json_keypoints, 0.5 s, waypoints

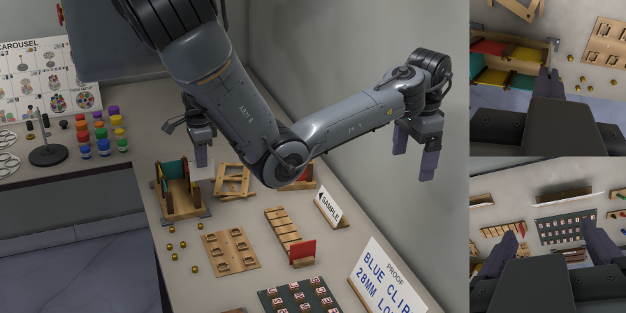R 546 -97 368, 0 0 -100, 0 -100 0, 94. L 192 346 170, 0 0 -100, 0 -100 0, 3. Base. Camera -82 -958 1035, 23 81 -54, 96 -29 -3
{"right": {"points": [546.4, -97.2, 488.3, 546.3, -40.1, 368.3, 546.3, -154.1, 368.2]}, "left": {"points": [191.6, 346.2, 289.6, 191.7, 334.8, 169.6, 191.7, 357.6, 169.6]}, "base": [0.0, 0.0, 0.000]}

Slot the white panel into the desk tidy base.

{"right": {"points": [546.3, -97.2, 488.2, 546.3, -40.1, 368.2, 546.3, -154.1, 368.2]}, "left": {"points": [134.3, 425.6, 286.6, 134.6, 415.6, 166.6, 134.6, 435.6, 166.6]}, "base": [-0.1, -0.1, 0.000]}
